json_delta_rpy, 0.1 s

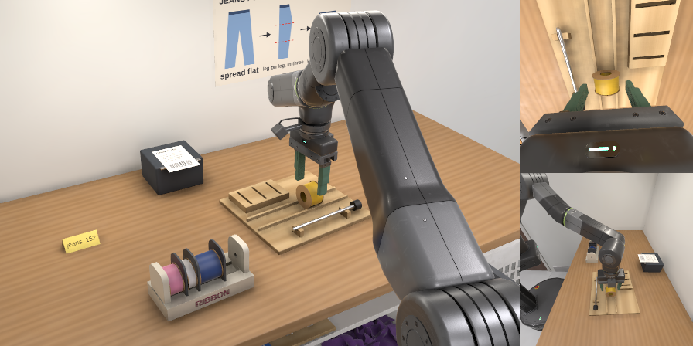R 458 -580 72, 0 0 -100, 87 -50 0, 70. Camera 60 507 737, 38 -79 -49, -90 -44 1

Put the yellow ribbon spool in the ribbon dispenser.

{"arm": {"position": {"x": 0.1, "y": 0.0, "z": -7.5}}}
